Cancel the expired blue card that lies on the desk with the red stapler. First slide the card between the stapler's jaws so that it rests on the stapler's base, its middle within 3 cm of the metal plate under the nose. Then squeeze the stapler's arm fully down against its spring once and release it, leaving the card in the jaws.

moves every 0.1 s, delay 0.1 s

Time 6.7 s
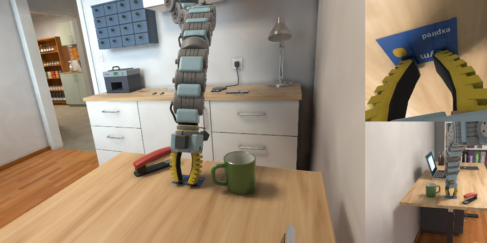C516 R495589400486594468592500460023e515488461

R516504537
R516504537
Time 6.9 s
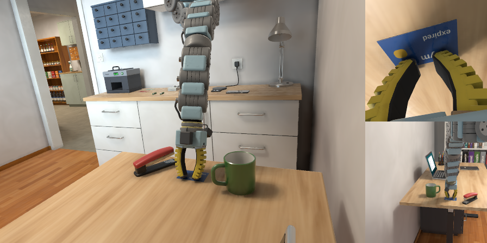C516 R500589410486594468592500460023e519484466

R514505534
R510505526e508498516
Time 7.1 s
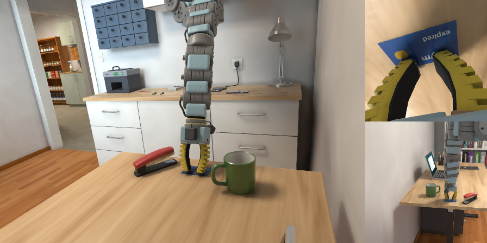C516 R503589416486594468592500460023e521483471

R506505520e500497506
R505504513e496496499
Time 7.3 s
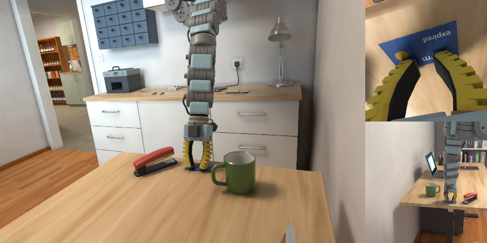C516 R504589420486594468592500460023e521482473

R504505508e496497496
hold
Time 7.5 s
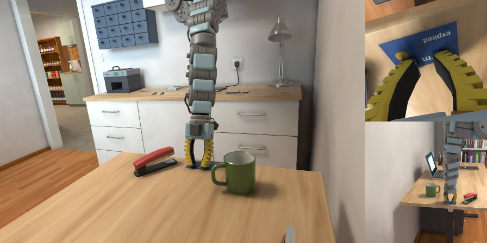C516 R506589423486594468592500460023e521480473

hold
hold
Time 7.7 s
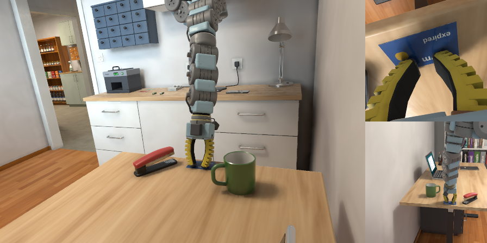C516 R506589423486594468592500460023e520480473

hold
R501505504e500501497
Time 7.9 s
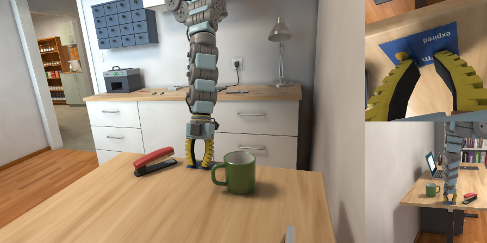C516 R506590423486594468592500460023e520480473

Re500500495
Re501500494
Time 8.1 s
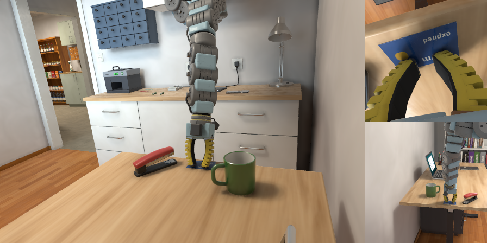C516 R506590423486594468592500460023e520480473

Re501500493
Re501499492
